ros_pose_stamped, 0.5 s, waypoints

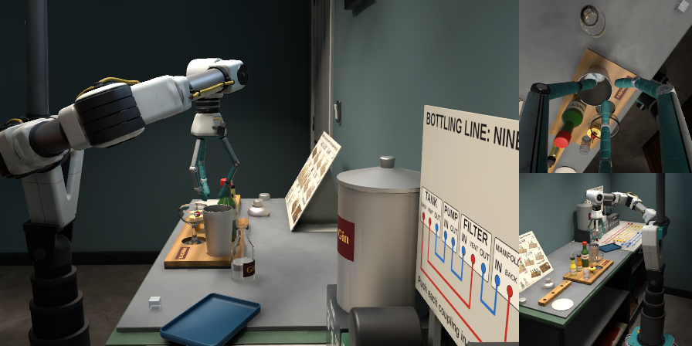R 472 -112 199, 0 0 -100, -100 3 0, 36, tips 0 -24 199, 21 12 200, -21 12 199. Base. Camera 615 -1276 481, -2 98 -19, 100 2 -2
pose: {position: {x: 0.4717, y: -0.1116, z: 0.1986}, orientation: {x: -0.697, y: 0.717, z: 0.000, w: 0.002}}
gripper: {position: 0.0358}
thumb: {thumb_x: 0.0000, thumb_y: -0.0244, thumb_z: 0.1991}
index: {index_x: 0.0209, index_y: 0.0121, index_z: 0.1998}
middle: {middle_x: -0.0212, middle_y: 0.0121, middle_z: 0.1994}
base: {forward: 0.0000, left: 0.0000, turn_left: 0.000}

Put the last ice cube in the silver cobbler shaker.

pose: {position: {x: 0.4246, y: -0.2289, z: 0.1489}, orientation: {x: -0.705, y: 0.709, z: 0.001, w: -0.001}}
gripper: {position: 0.0363}
thumb: {thumb_x: 0.0000, thumb_y: -0.0245, thumb_z: 0.1991}
index: {index_x: 0.0212, index_y: 0.0121, index_z: 0.1997}
middle: {middle_x: -0.0211, middle_y: 0.0119, middle_z: 0.1993}
